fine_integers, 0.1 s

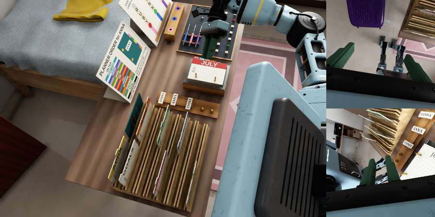R 442 -465 219, 3 87 -48, 60 -40 -69, 22. L 370 224 389, 0 0 -100, 0 -100 0, 110. Base. Camera 356 151 1036, 20 -40 -89, -95 -29 -9
44241,-46479,21888,-20022,-6422,-4185,2200,36957,22446,38881,-31412,-27,-12,11000,0,0,0

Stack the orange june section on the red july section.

47783,-41846,23638,-20412,-9312,-4215,2200,36973,22453,38869,-31423,-26,-21,11000,1,5,5
